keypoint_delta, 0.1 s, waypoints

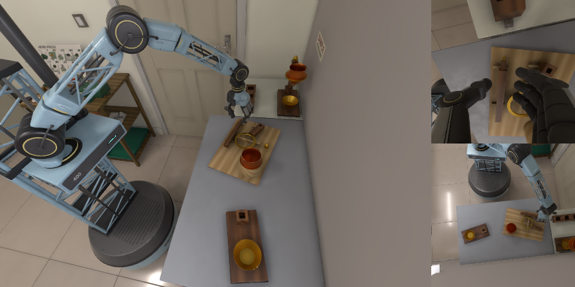R 64 751 827, 3 100 0, 90 -2 -43, 46, tips 0 -36 176, 30 34 178, 0 34 178, -30 34 178. Base. Camera 846, -7 76 64, 100 9 0

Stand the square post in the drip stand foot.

R500502500497499503505499499t500500500m500500500r500500500 B500500500
